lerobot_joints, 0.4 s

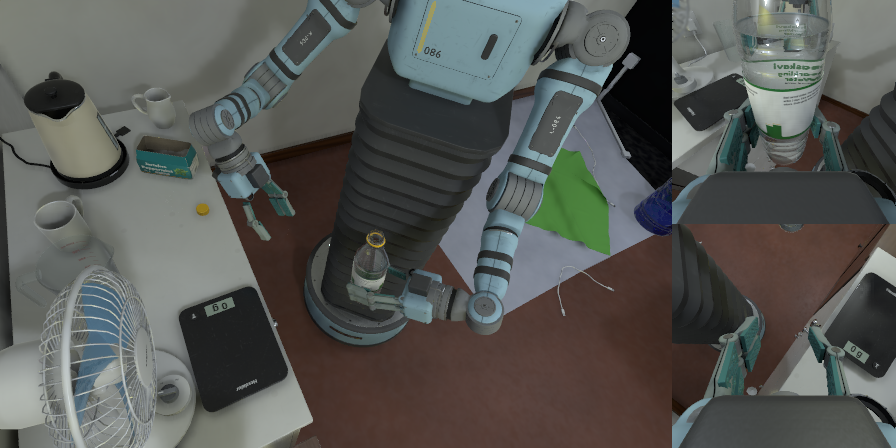R joints 15 32 98 67 -100 -66, 385 -240 1003, 10 55 -83, 99 -17 1, 64. L joints 34 -2 47 68 -91 -99, 437 -23 993, -10 -94 -33, -99 11 0, 56. Torso joints 490. Camera 815 -41 1684, -57 -9 -82, -32 94 12
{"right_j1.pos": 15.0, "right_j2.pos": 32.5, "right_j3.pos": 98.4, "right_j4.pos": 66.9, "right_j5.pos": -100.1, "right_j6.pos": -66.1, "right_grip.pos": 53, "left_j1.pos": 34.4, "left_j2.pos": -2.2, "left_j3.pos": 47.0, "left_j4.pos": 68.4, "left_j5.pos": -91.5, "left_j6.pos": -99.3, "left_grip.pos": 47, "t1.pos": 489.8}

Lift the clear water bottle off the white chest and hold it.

{"right_j1.pos": 11.0, "right_j2.pos": 40.3, "right_j3.pos": 92.5, "right_j4.pos": 57.1, "right_j5.pos": -98.8, "right_j6.pos": -75.3, "right_grip.pos": 44, "left_j1.pos": 36.6, "left_j2.pos": -0.8, "left_j3.pos": 43.0, "left_j4.pos": 60.3, "left_j5.pos": -80.6, "left_j6.pos": -96.7, "left_grip.pos": 43, "t1.pos": 489.9}
